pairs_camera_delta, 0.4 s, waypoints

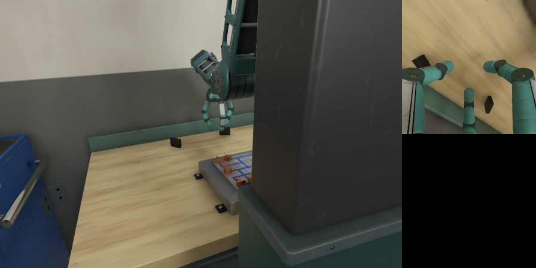R 71 -39 870, 4 93 35, -79 25 -56, 56, tips 0 -37 153, 31 18 152, -31 18 152. Base. Camera 366, -5 -93 -36

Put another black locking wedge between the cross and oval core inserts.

position x=+27 y=-29 z=+89 rotation rx=+0.5 ry=+11.2 rz=+4.1 grip=+4 thumb thumb_x=+0 thumb_y=-2 thumb_z=+1 index index_x=+2 index_y=+1 index_z=+1 middle middle_x=-2 middle_y=+2 middle_z=+1 | base forward=+0 left=+0 turn_left=+0.0
